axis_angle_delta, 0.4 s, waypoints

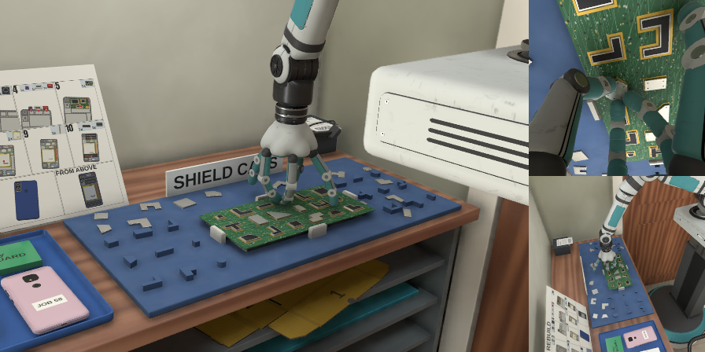R 575 -141 41, 1 0 -100, -30 95 0, 15, tips 0 -15 145, 89 -29 145, 9 13 145, -9 14 146, -90 -29 144. Base. Camera -129 623 474, 66 -66 -36, -69 -72 5

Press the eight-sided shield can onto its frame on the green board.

position: -0.1 0.1 -0.1; rotation: 0.29 0.96 0.02 0.4; gripper: 1.2; thumb: 0.0 -0.1 0.0; index: 1.1 -0.3 -0.6; middle: 0.0 -0.1 0.0; ring: -0.1 -0.1 0.0; little: -1.1 -0.4 -0.6
base: 0.0 0.0 0.0
